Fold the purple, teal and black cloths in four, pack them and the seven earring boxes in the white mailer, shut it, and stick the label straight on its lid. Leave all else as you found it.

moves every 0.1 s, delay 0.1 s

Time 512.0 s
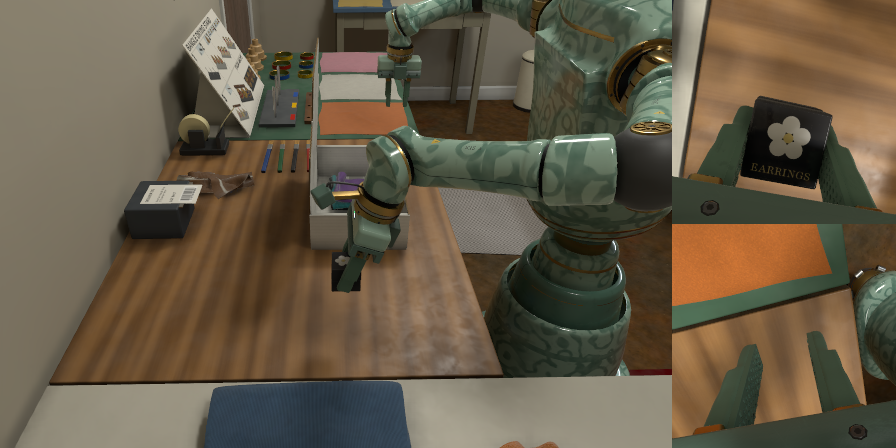C535 R543637590500600500600500498035e601574632 L503633406466594500501500600044e583567371

L509499542
L506500541
L504500541
L504499542
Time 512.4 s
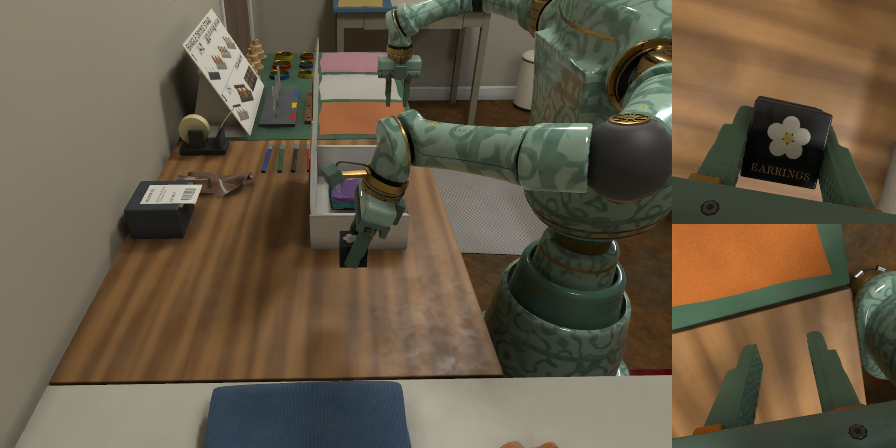C535 R543637590500600500600500498035e601574632 L506633422466594500501500600044e578566375

L504499542e478494520
L504499542e478493522
L502500540e479494523
L500500538
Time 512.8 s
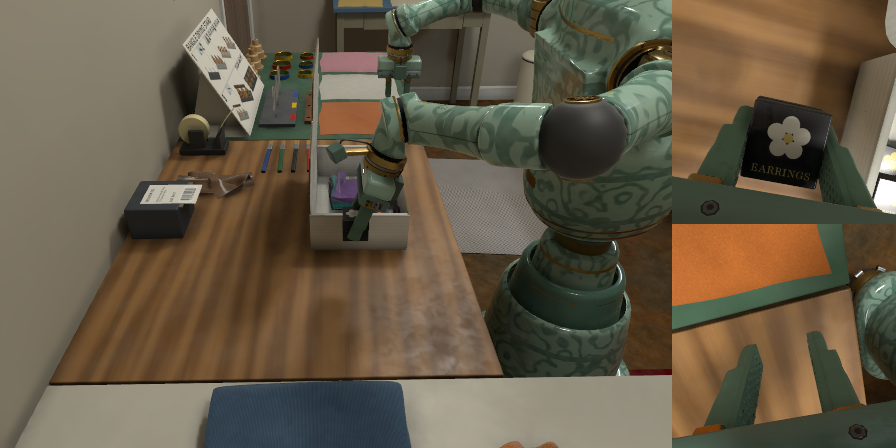C535 R543637590500600500600500498035e601574632 L508633441466594500500500600044e568563384

L499499537
L499499537
L498499537
L498500537500500501500
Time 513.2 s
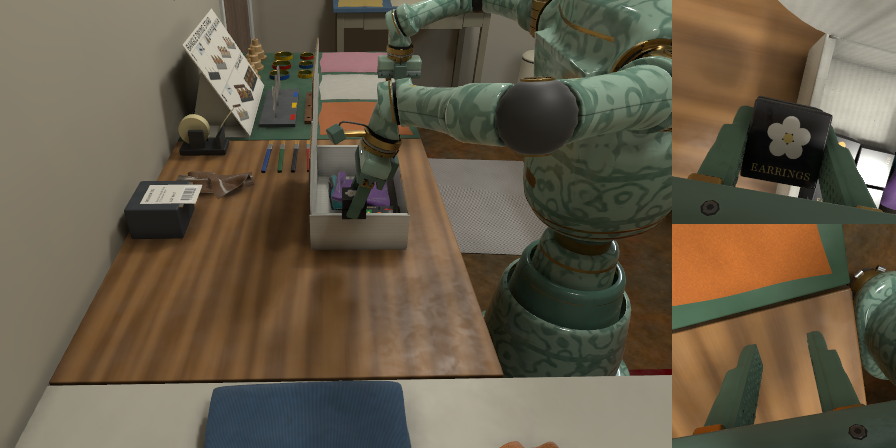C535 R543637590500600500600500498035e601574632 L508633455466594500500500600044e559562396

L496500538
L493501536
L493502525
L496502513
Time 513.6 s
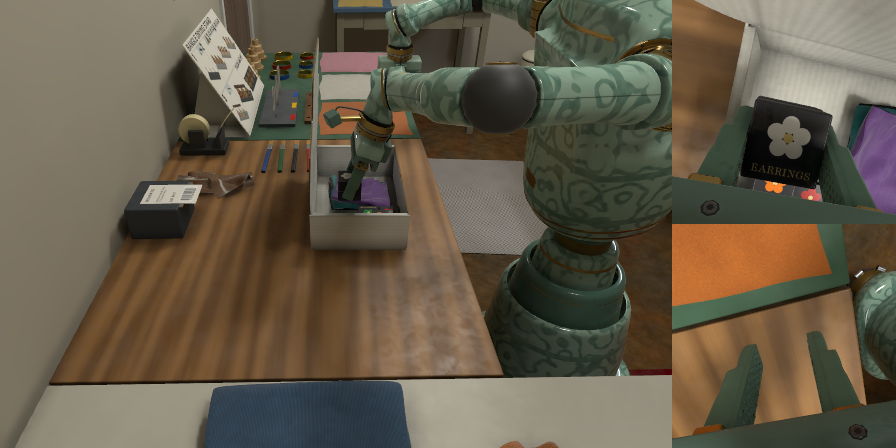C535 R543637590500600500600500498035e601574632 L506633472466594500500500600044e552562410

L498501505
hold
hold
hold
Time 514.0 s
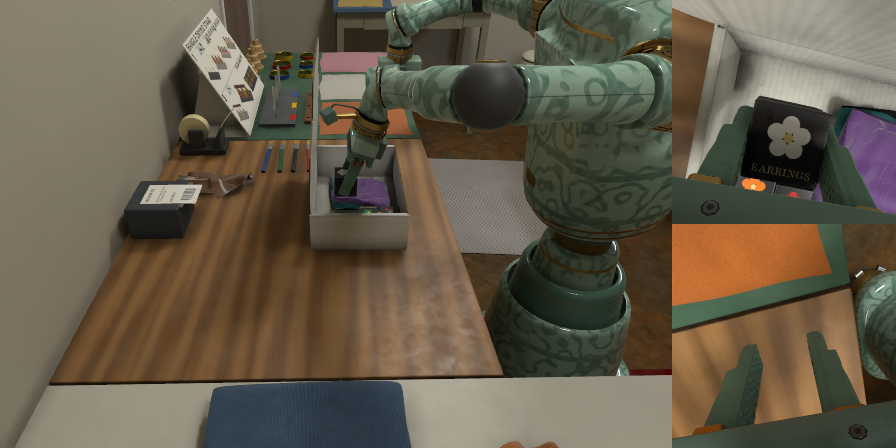C535 R543637590500600500600500498035e601574632 L504634478466594500500500600044e551563414

hold
L494511502
L487523504
L484531503
L484534502
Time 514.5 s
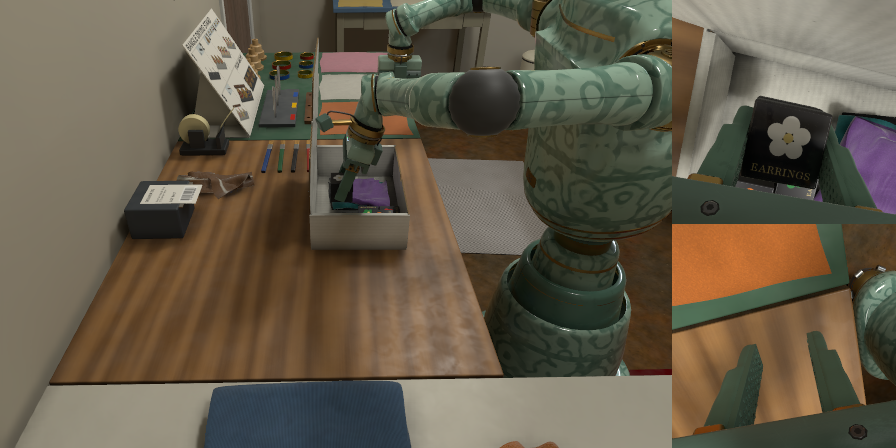C535 R543637590500600500600500498035e601574632 L501640478466594500500500600044e550567416

L487532501
L491528500
L495521500
L498514500
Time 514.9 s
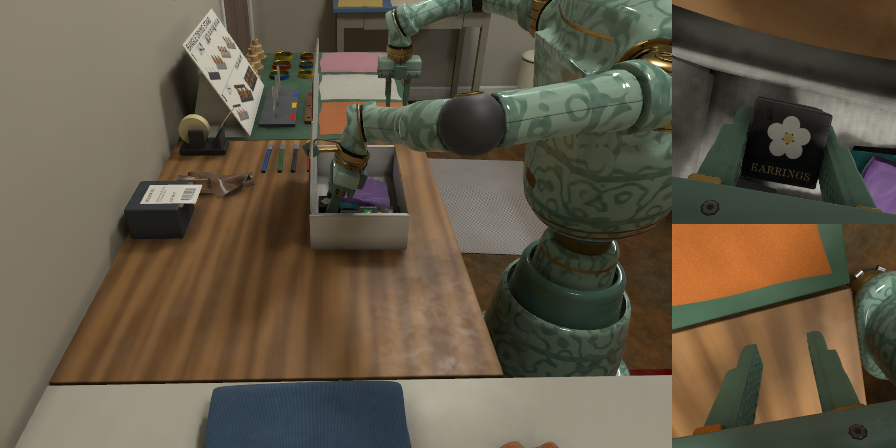C535 R543637590500600500600500498035e601574632 L495654479466594500500500600044e549577421

L500508499
L501505500
L501502500
hold
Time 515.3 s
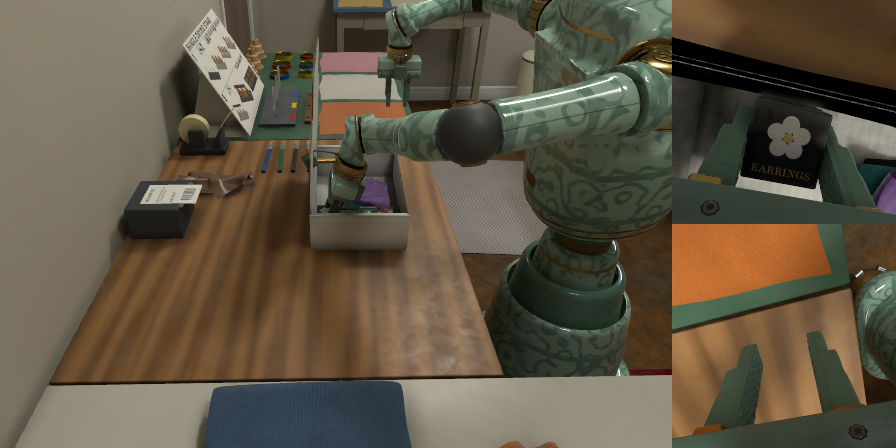C535 R543637590500600500600500498035e601574632 L495658479466594500500500600044e549580422

hold
L500500500500500500511
hold
hold
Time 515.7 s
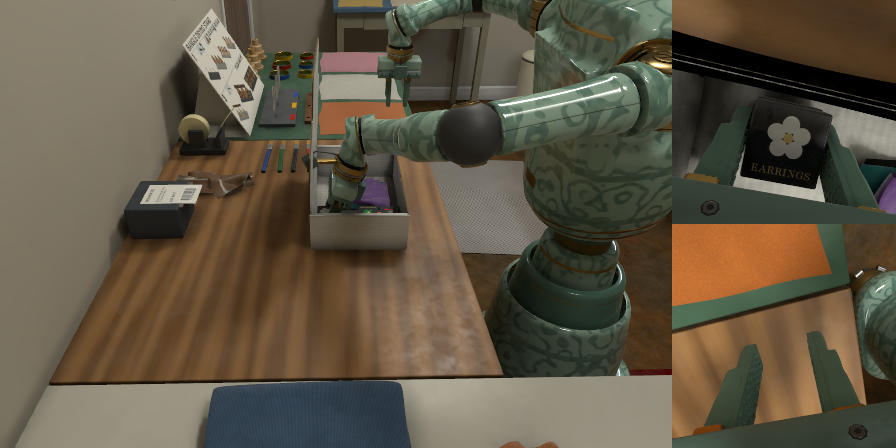C535 R543637590500600500600500498035e601574632 L495659479466594500500500600056e549580422

hold
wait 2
L504489500e499489498
L508478500
L512470499
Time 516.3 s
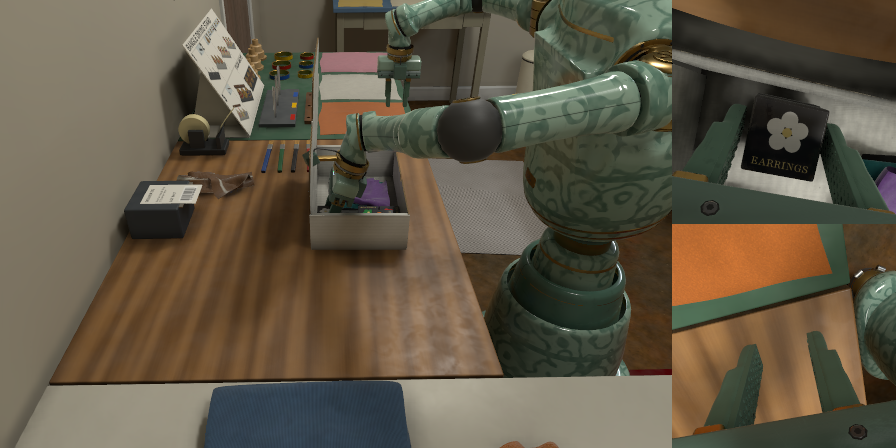C535 R543637590500600500600500498035e601574632 L496656479466594500500500600055e549579421

L517466500500500499510
L523465501500500495500
L530468502500500490518
L536476502500500487500
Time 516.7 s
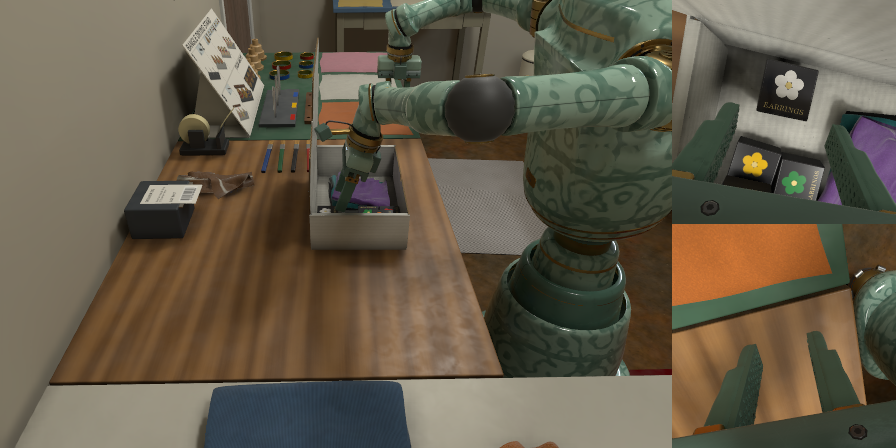C535 R543637590500600500600500498035e601574632 L504641479470595500501500600079e550569417

L539485502500500486516
L539494503500500486500
L537500503499500486506
L532505502499500488500
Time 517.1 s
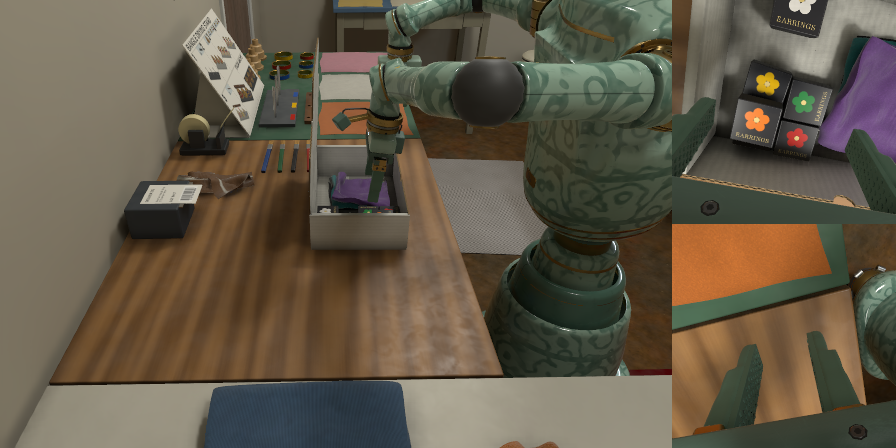C535 R543637590500600500600500498035e601574632 L521636480489599500501500600104e551562415

L525507501500500491500
L514505500
L505502500
hold
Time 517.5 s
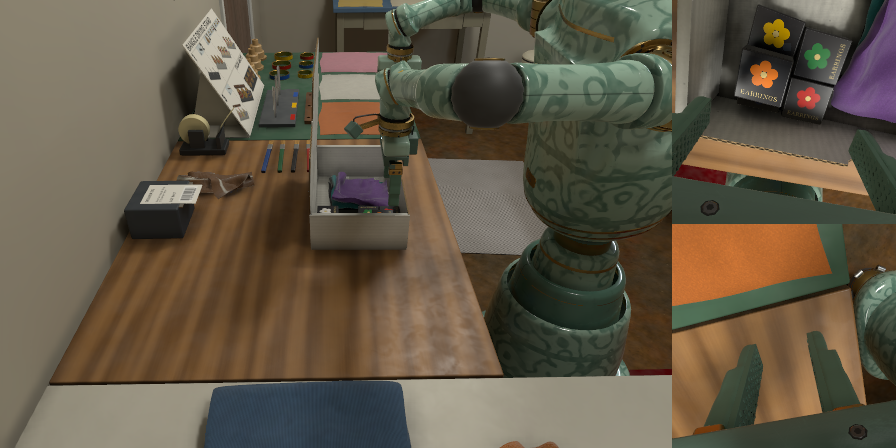C535 R543637590500600500600500498035e601574632 L529638480499600500501500600104e551563415

hold
L506512500
L510525501
L508528501
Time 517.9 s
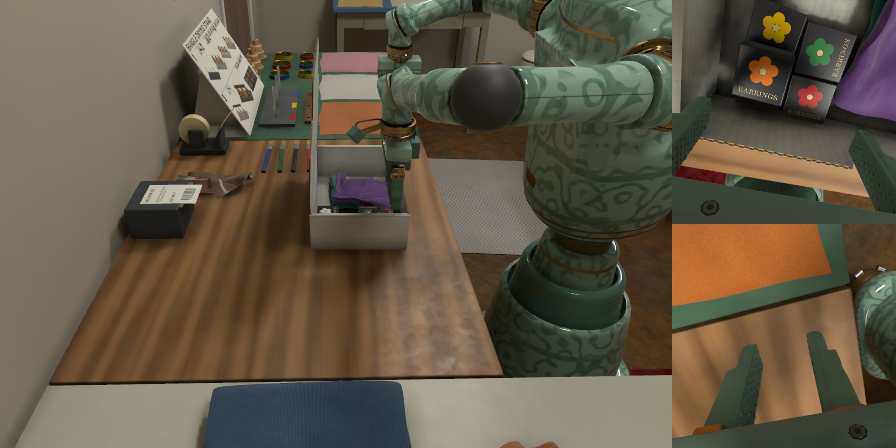C535 R543637590500600500600500498035e601574632 L531642481500600500501500600104e550564415

L505527500
L502524500
L501521500
L500516499
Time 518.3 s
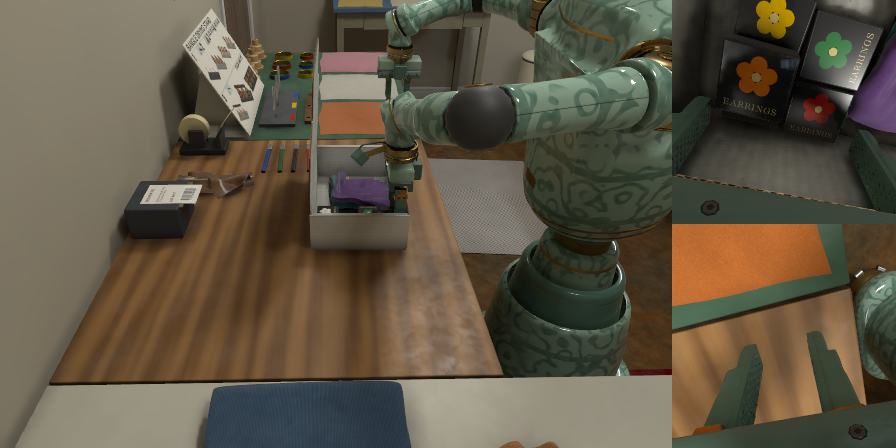C535 R543637590500600500600500498035e601574632 L532653481500600500501500600104e550572416

L500511500
L500506500
hold
hold
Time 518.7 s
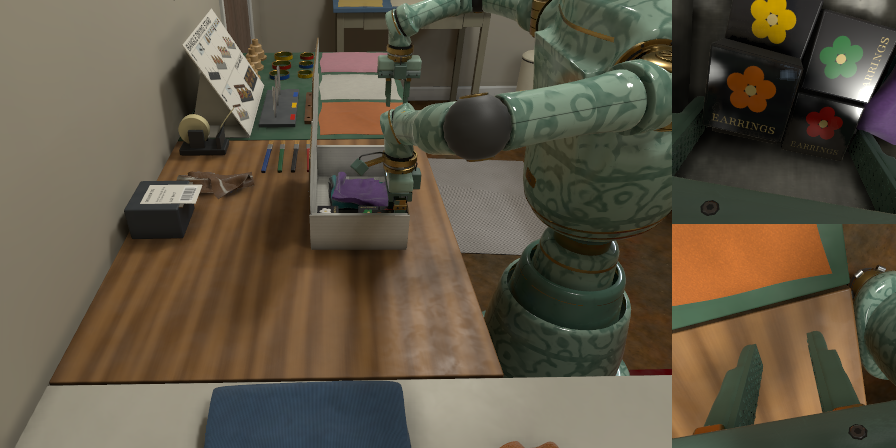C535 R543637590500600500600500498035e601574632 L532658481500600500501500600104e550575417

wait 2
L501499500500500500497
L501499500500500500496
L500499500500500500497
hold
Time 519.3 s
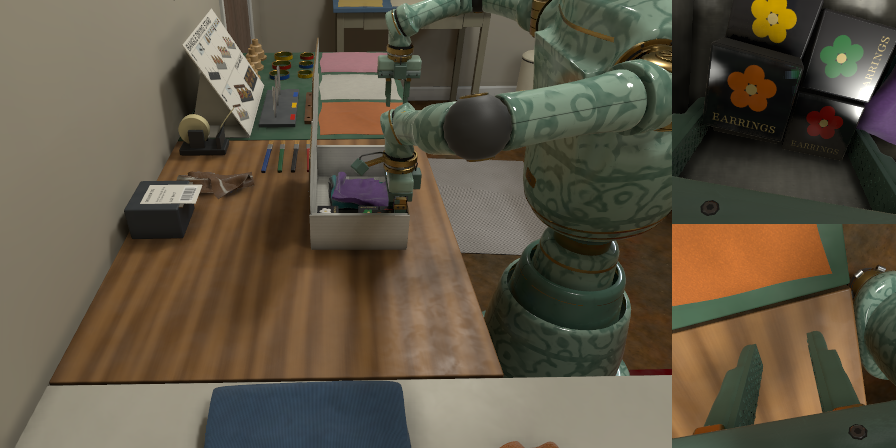C535 R543637590500600500600500498035e601574632 L532658481500600500501500600100e550575416

L500500500500500500497
hold
L501499500500500500497
L501499500
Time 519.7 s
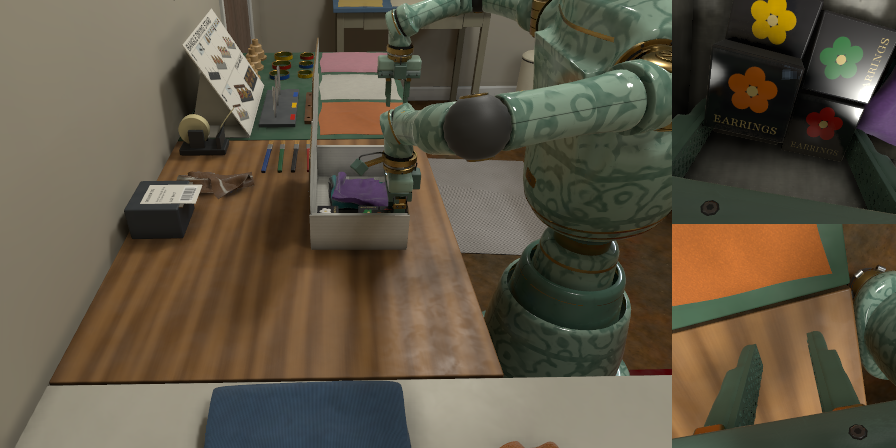C535 R543637590500600500600500498035e601574632 L532658481500600500501500600095e550575417

L501500500500500500497
L500500499
L500500499500500500497
hold
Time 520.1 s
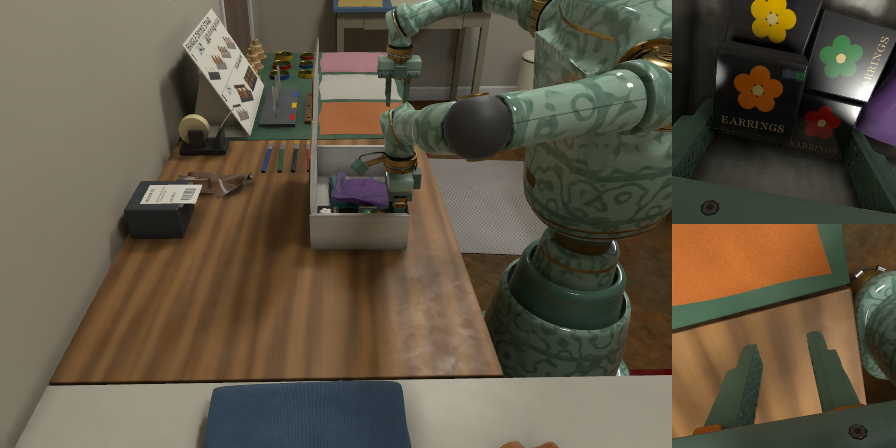C535 R543637590500600500600500498035e601574632 L532658481500600500501500600090e550575416

hold
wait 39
L499500498
L497499497
L493499497
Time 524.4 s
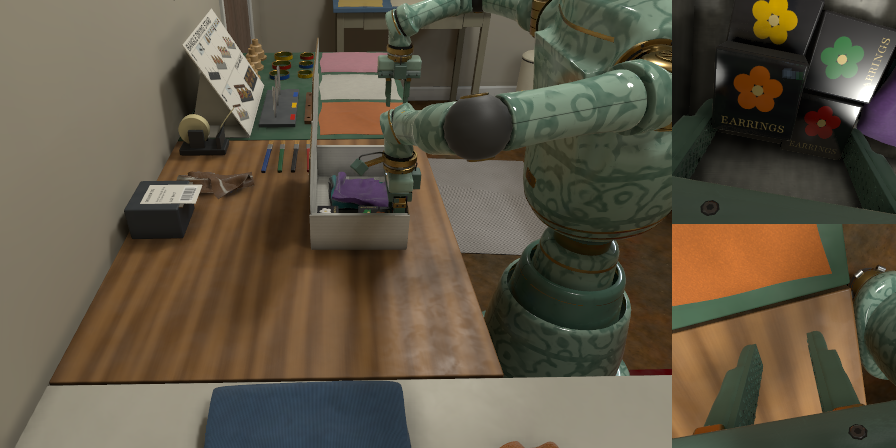C535 R543637590500600500600500498035e601574632 L532658481500600500501500600089e550575416

L490499498
L490500499
L491500500
L495499500
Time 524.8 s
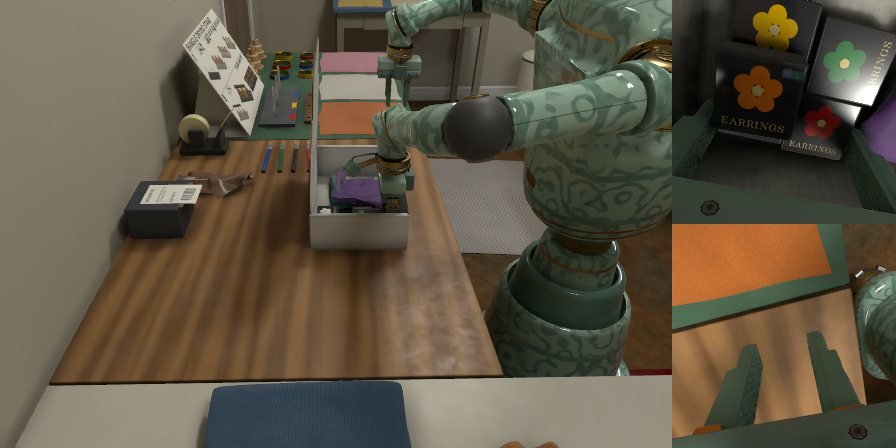C535 R543637590500600500600500498035e601574632 L528658480500600500501500600089e550576416

hold
hold
L500500500500500500508
hold
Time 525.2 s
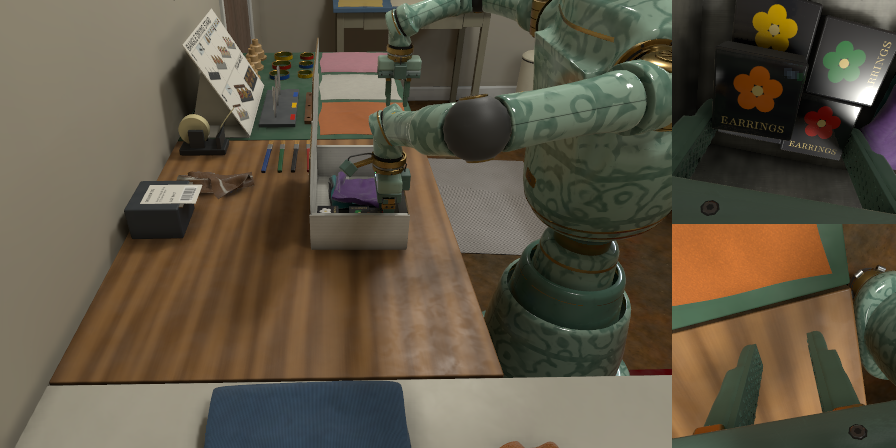C535 R543637590500600500600500498035e601574632 L527658480500600500501500600089e550576417

hold
hold
L501498500
L501492500
L501484500
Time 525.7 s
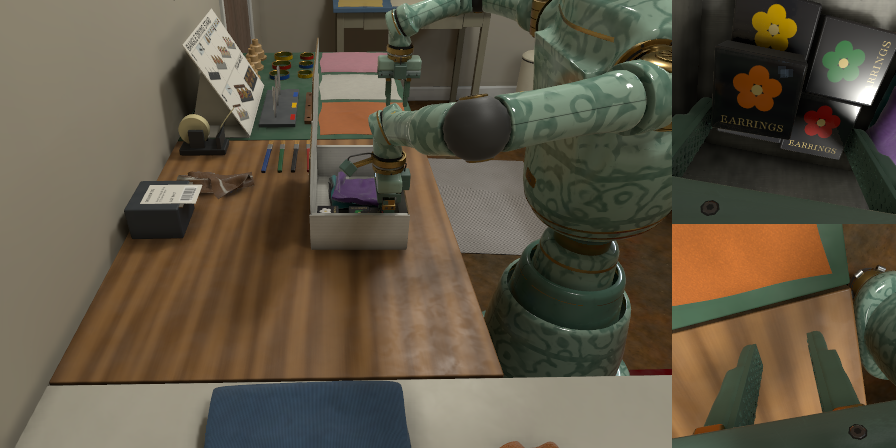C535 R543637590500600500600500498035e601574632 L527657480500600500501500600097e550576417

L501474500
L501466499
L500462498
L499464496
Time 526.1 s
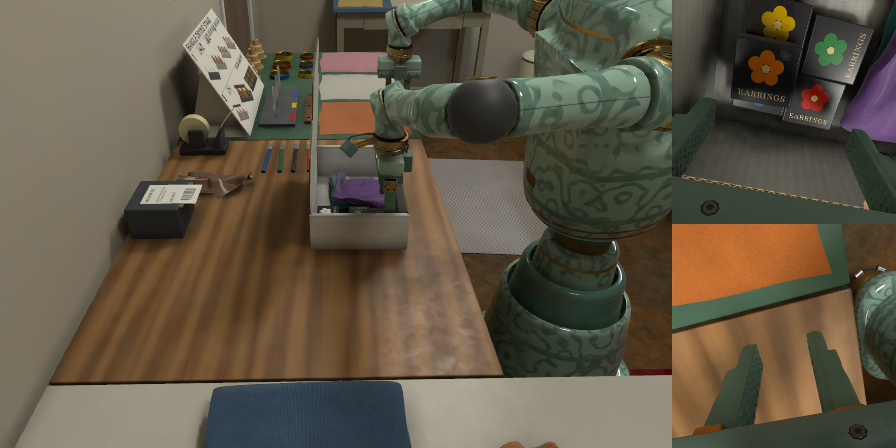C535 R543637590500600500600500498035e601574632 L527645479500600500501500600097e550569415

L500477497
hold
hold
hold
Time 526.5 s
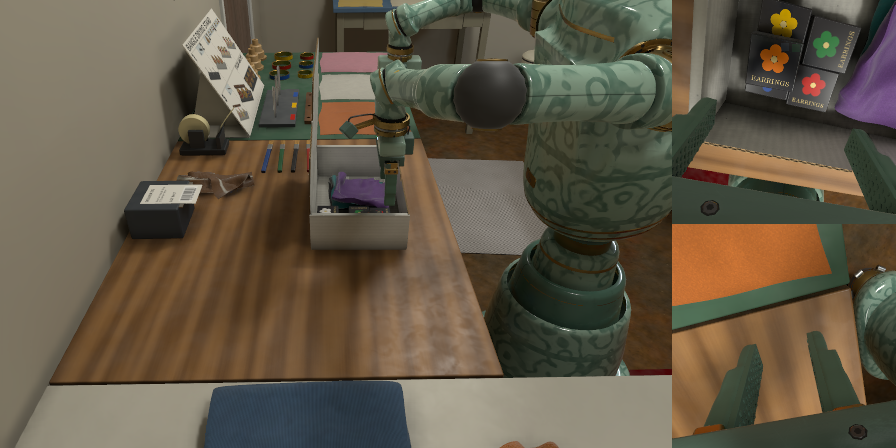C535 R543637590500600500600500498035e601574632 L527637478500600500501500600097e551562413

R499485498500500500497 L499486498500501500497
R497472496499500500495 L499472496500502501496
R497467494 L499466496501503501500
R497468495 L499466495501504501497
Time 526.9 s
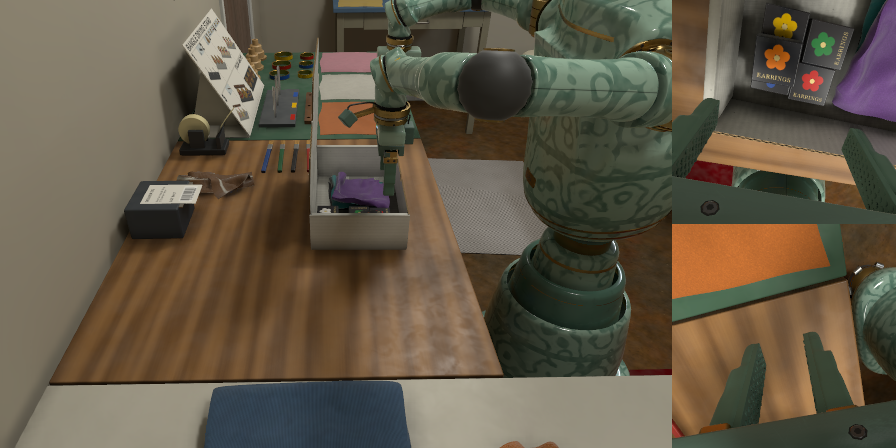C535 R542629589500600499600500498030e601572632 L526630477499600500503500600093e552559412

R495470494499500500500 L496458492501507501500
R494472492 L495452489501510502497
R494473492499500501500 L493452485501513502500
R493472490498500501500 L492457482502515503497
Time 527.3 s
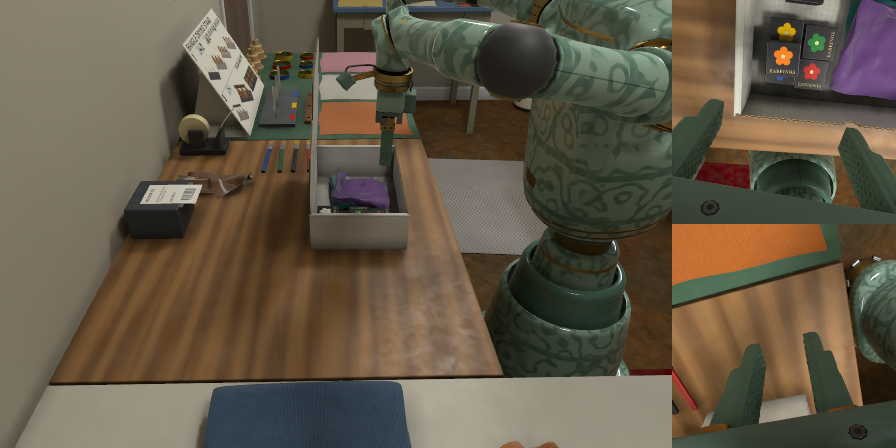C535 R540616586499600498600501498030e598569631 L525610474496600502516498599087e556550407

R489468484497500500500 L493470483502514503500
R483462477496499501500 L494481485501512502497
R478463472496499501500 L494485487501511502500
R476468470495500501500 L494485488501511502497
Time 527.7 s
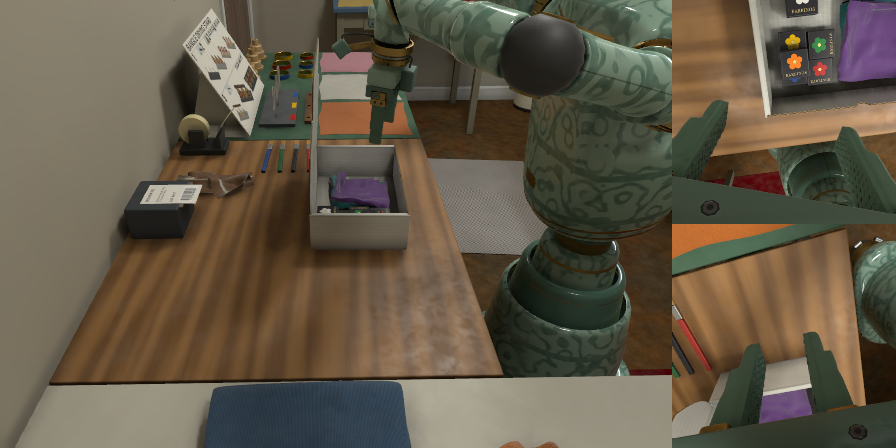C535 R534601578498600493600502498030e591564628 L521598466493600506536497593081e560546401

R475474468494500502500 L495487487501510502500
R476480468495499502500 L495489487502510503497
R478486471495499502500 L495491488501511503500
R480490474495500502500 L494490487501511502497
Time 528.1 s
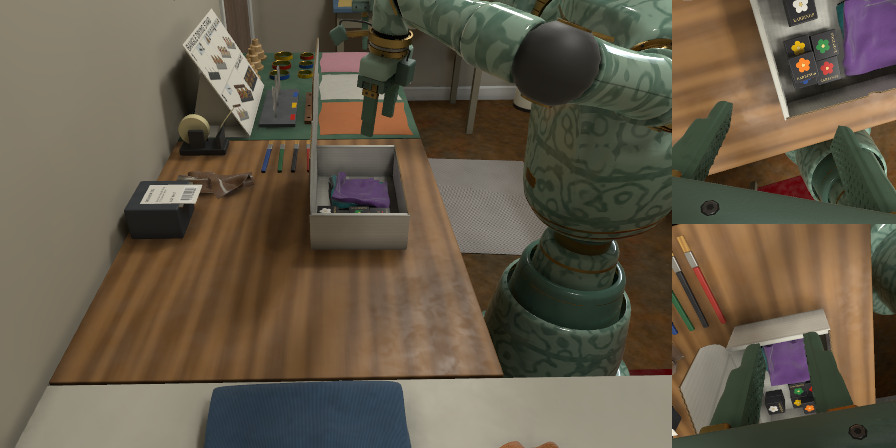C535 R523591564497599486600503499030e578558619 L519593461491599510551496586075e563547396

R484496479496500501500 L493491485502513503500
R487499483497500501500 L493492482502515504497
R490500486498500501500 L493496483502514503500
R493499490498500501500 L494498487501512502497
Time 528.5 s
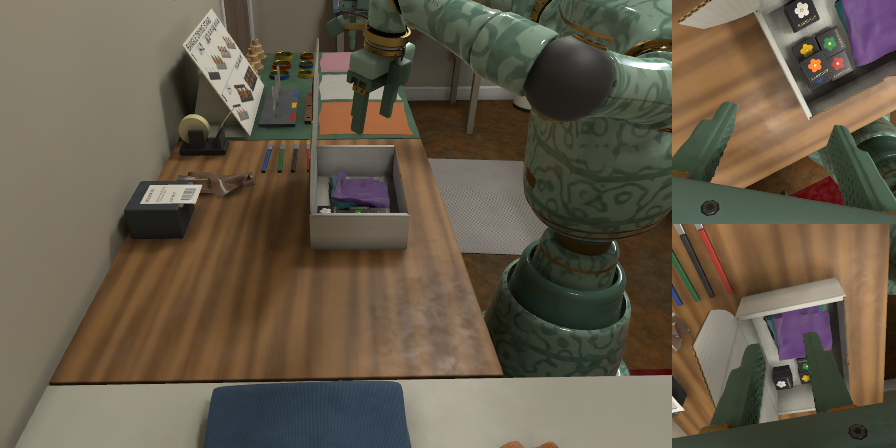C535 R516589555495598481600505499030e571557612 L515589454489598514568497574069e565550391

R496499495 L496500490501509502500
L497500493501506502497
L499500495500503501500
L500499498500501500497
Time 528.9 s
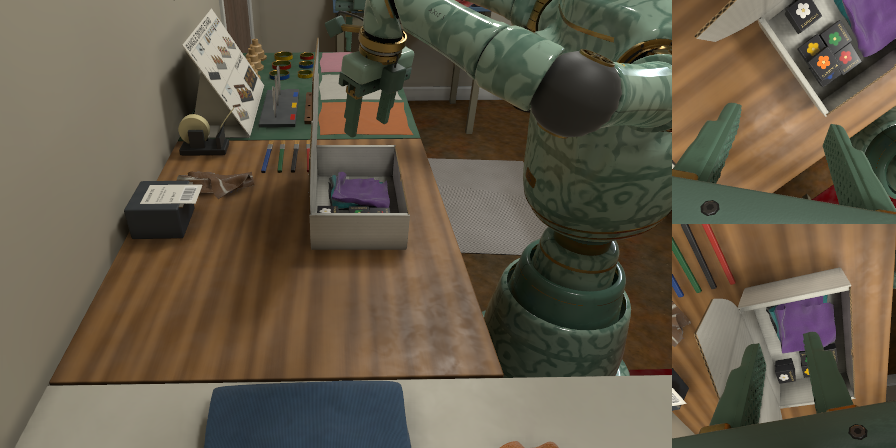C535 R514589553495598479600505499030e569557610 L513589450488598517576498565063e567553388

R501500501
L501499501500500500497
hold
L501500500500500500497
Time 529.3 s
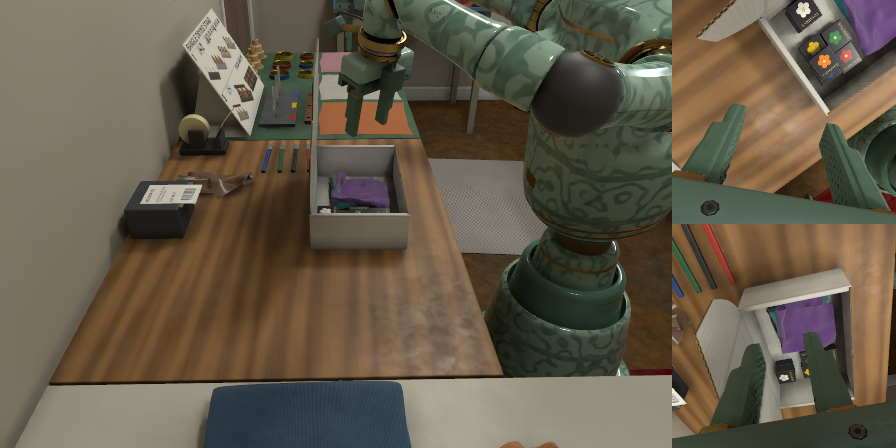C535 R514589553495598479600505499030e569557610 L513589449488598518577498564057e567553388

hold
L500500500500500500497
hold
L501499500500500500497
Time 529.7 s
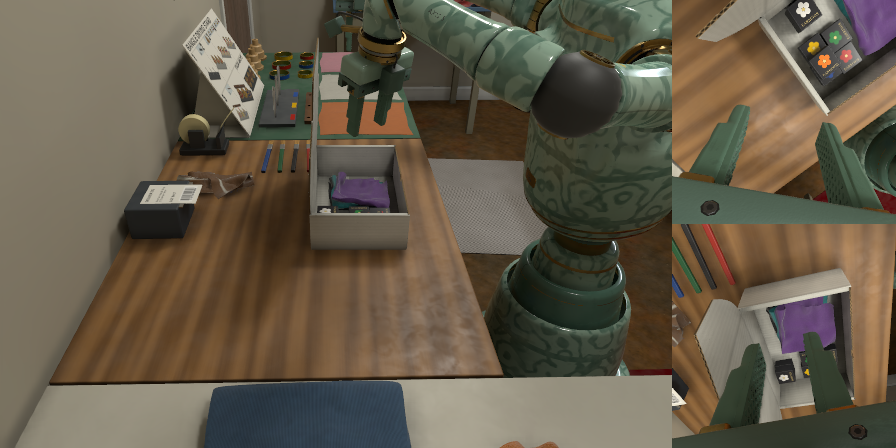C535 R514589553495598479600505499030e569557610 L513589449488598518577498564051e567553388

hold
L501499500500500500497
hold
L500500500500500500497
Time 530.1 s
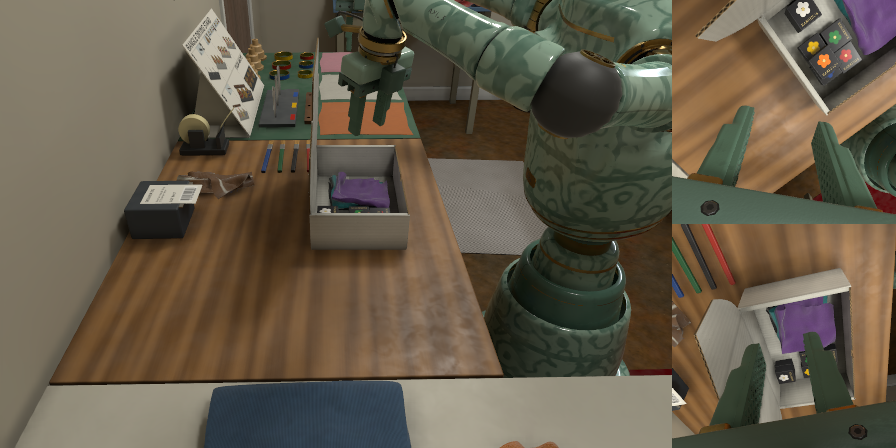C535 R514589553495598479600505499030e569557610 L513589449488598518577498564045e567553388

hold
L501499500500500500497
L501499500
L501499500500500501497
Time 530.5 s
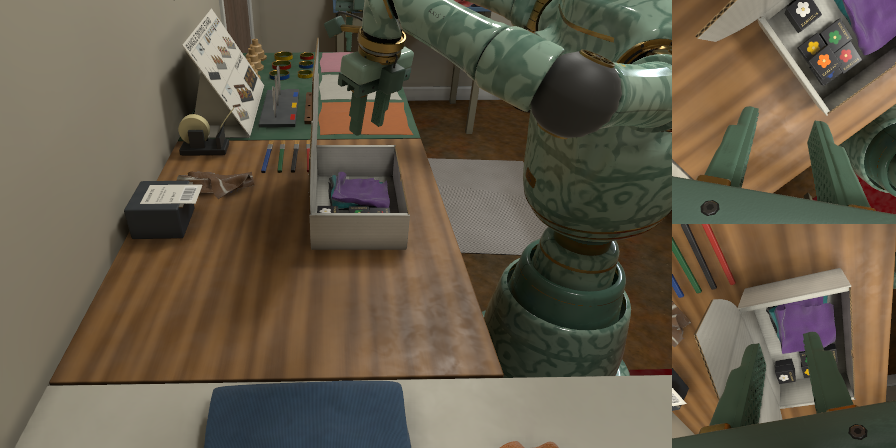C535 R514589553495598479600505499030e569557610 L513589449489598518577497564039e567553388

hold
R500500500500500500496 L500500500500500500497
R497500499 L497500500500503500500
R494500499499500500500 L494501500501506501497
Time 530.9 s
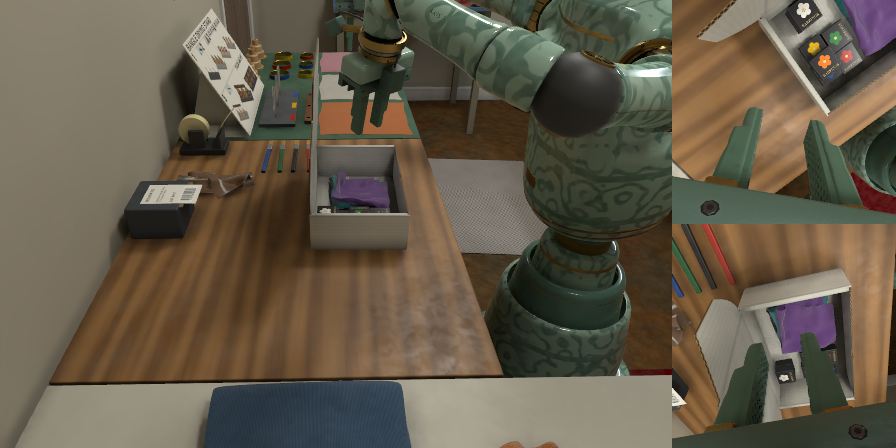C535 R514589553495598479600505499026e569557610 L513589449488598518577498564033e567553388

R490501499498500501500 L490501499502510502500
R486502498497500501500 L486502498502514503496
R482502497496499501500 L486502499502514503500
R478503496496499501500e492503490 L488502499501512503500
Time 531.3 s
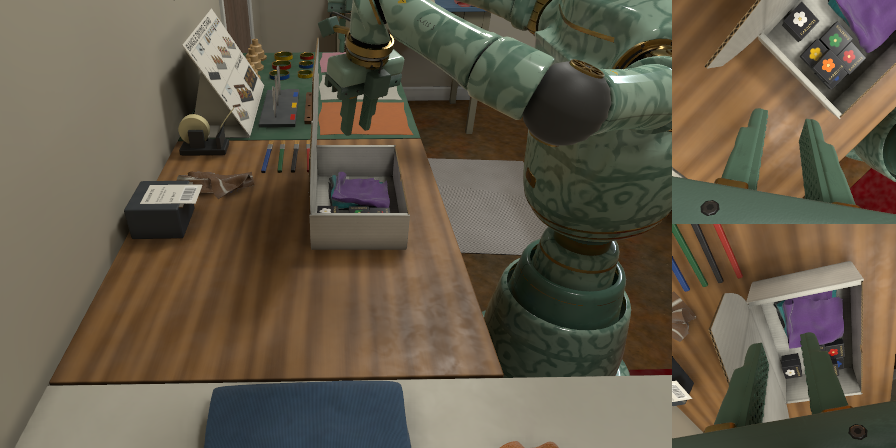C535 R508590552494597476600506499026e567559608 L508590449489597522587499549026e565556389

R477503496496500502500 L489501499501511503500
R477503496495500502500 L489501499502511503500
R480503497496500501500 L489501498502512503500
R483502497497500501500 L488502498501512503500
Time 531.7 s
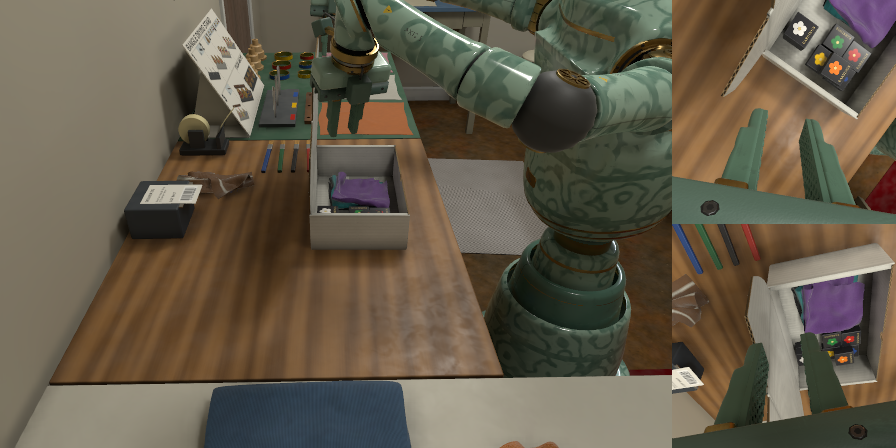C535 R498592551493595469600507499026e563560603 L503591449489596527594502533026e563559391

R487500497497500502500 L488501499501511503500
R492500499 L489501499502511503500
R496500500 L488501499502512503500
L486502499502514503500
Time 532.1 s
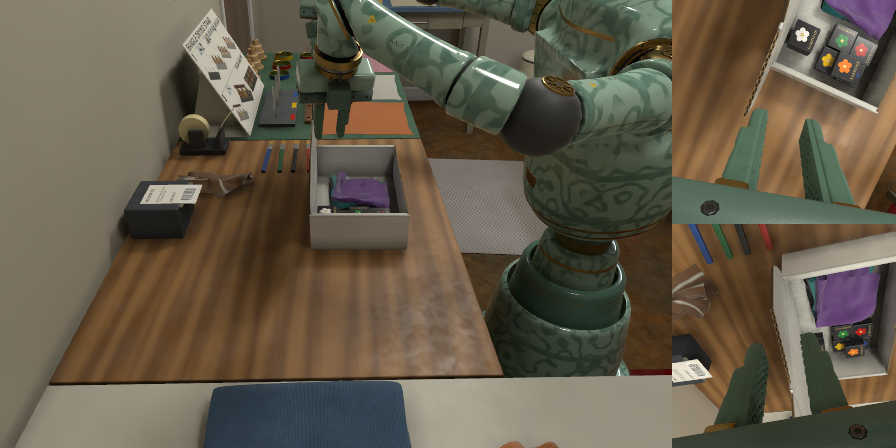C535 R493592550492594466600509499026e560562599 L497592448490595531599505516026e561562393

L488501499501512503500
L492501499501508503500
L496500499501505502500
hold
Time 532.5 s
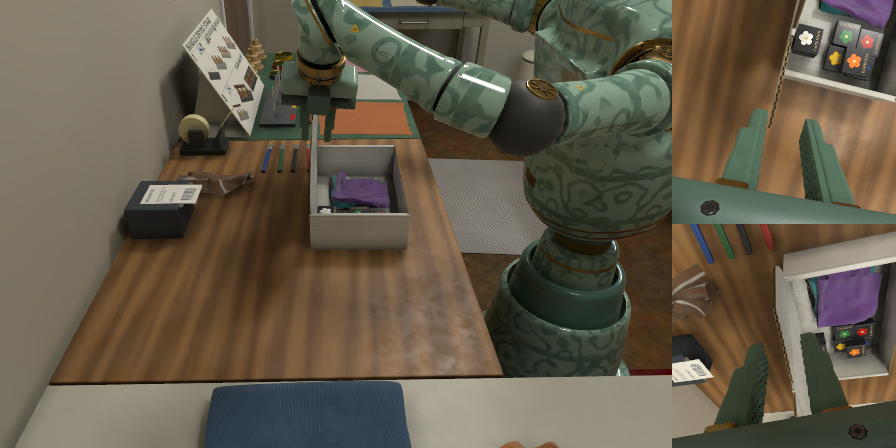C535 R493592550491594466600509499026e560562599 L492593447492594534600509500026e558564397

hold
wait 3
L501498500
hold
hold
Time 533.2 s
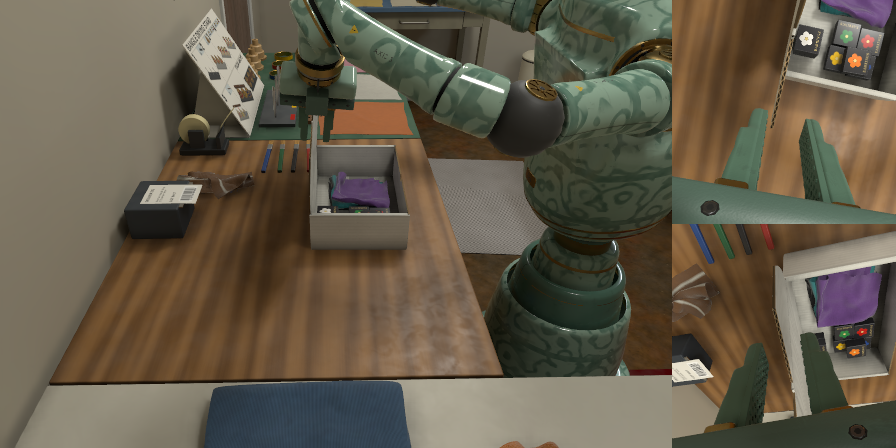C535 R493592550491594466600509499026e560562599 L492592447492594535600509499026e558564398

hold
R497511496499500498496 L496510504500500498496
R494522492499500496500 L493522509500500496500
R494528490 L493529511
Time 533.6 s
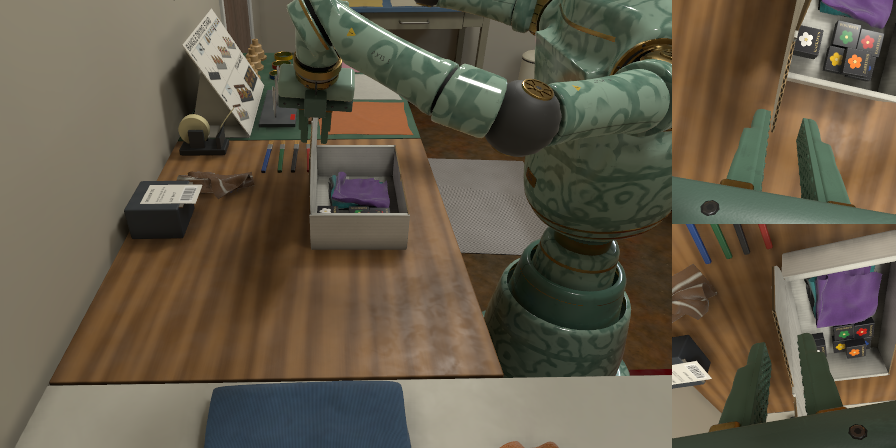C535 R492596549493594465600507499022e559563598 L491595449494594535600507499022e557565399

R497528490 L497528510
R501524490 L500524509
R501518492 L501519507
R499512496 L500512504
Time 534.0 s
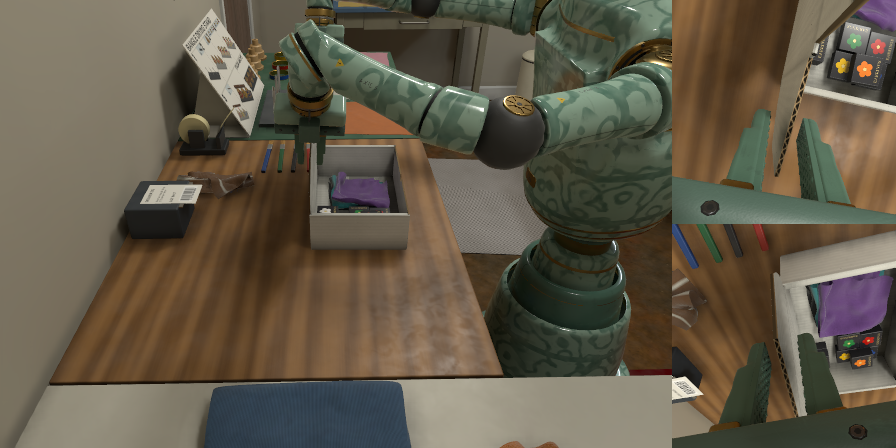C535 R491607544495594465600505499022e557569595 L489607453495594534600505499022e555571402

R500506498 L500506502
R501502499 L501501501
hold
hold
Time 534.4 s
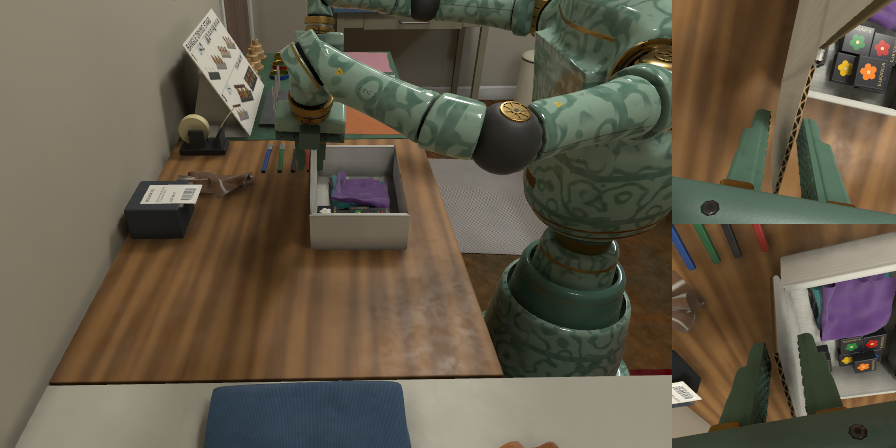C535 R490610543495594465600505499022e557571595 L489610454495594534600505499022e555573403

R500499500501500500497 L500499500500500500497
hold
R501499500500500500497 L501499500500500500497
L501500500500500500497
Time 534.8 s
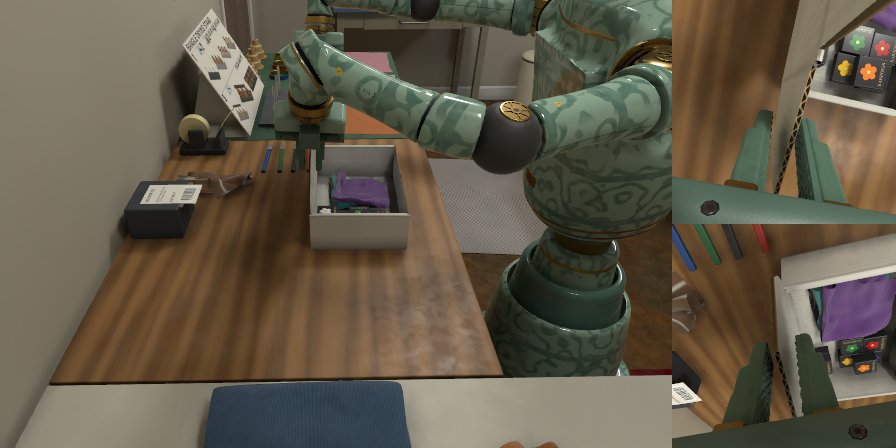C535 R490610543495594466600505499016e557571595 L489610454495594534600505499017e555573403

R501499500500500500497 L500500500500500500497
L500499500500500500497
R501499500500500500497 L501499500500500500497
L501499500500500500497
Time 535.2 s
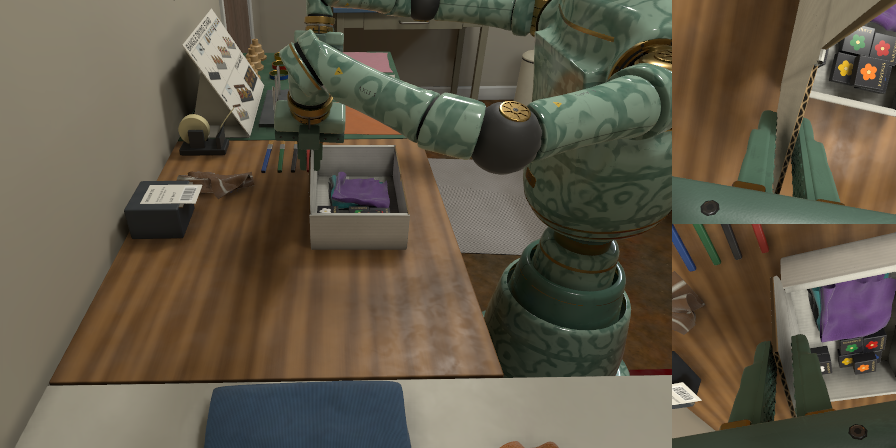C535 R490610544495594466600505499010e557571595 L489610454495594535600505499011e555573403

R500499500500500500497 L501499500500500500497
hold
hold
R501500500
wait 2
R501499500500500500505 L500500500500500500503
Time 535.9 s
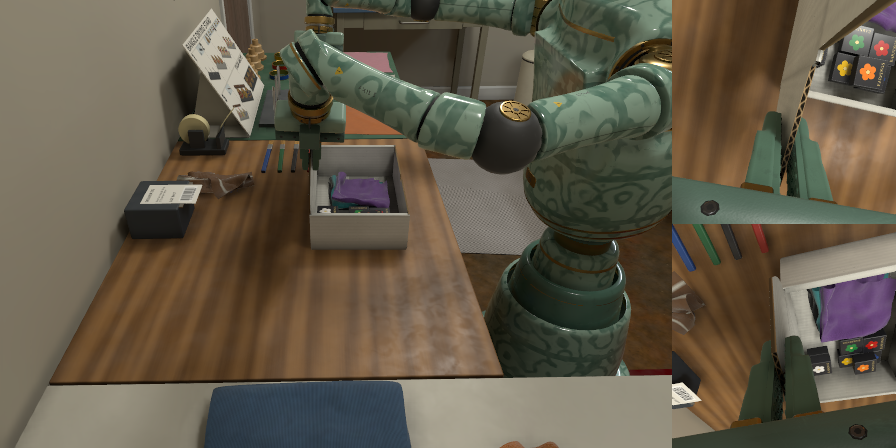C535 R490610544495594466600505499005e557571595 L489610454496594535600505499007e555573403

R501499500500500500505 L501500500500500500503
R500499500500500500505 L501499500500500500497
R500499500500500500505
hold
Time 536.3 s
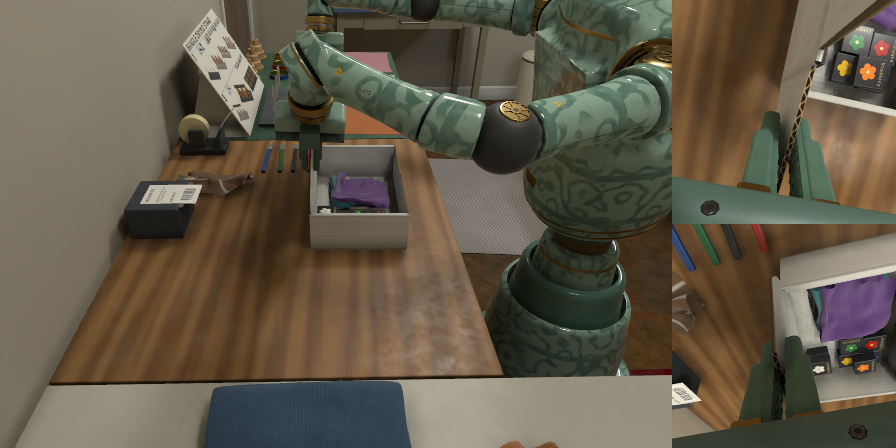C535 R490610544495594466600505499007e557571595 L489610454496594535600505499009e555573403

R501499500500500500497
hold
hold
hold
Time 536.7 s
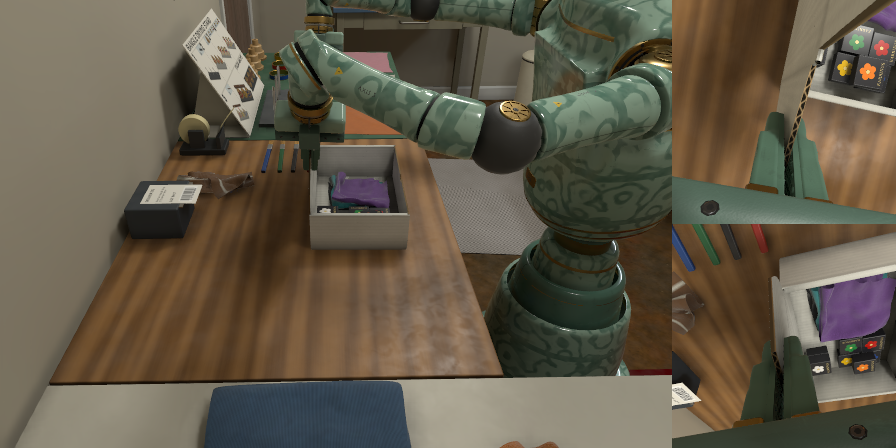C535 R490610544495594466600505499003e557571595 L489610454496594535600505499003e555573403

hold
R501500500500502501500 L501500500500498500500
R502500500499504501500 L502500500500496500500
R503500500499506500500 L503500500500493500500
R503500500500508500500 L503500500500491500500
R504500500500511500500 L504500500500489500500
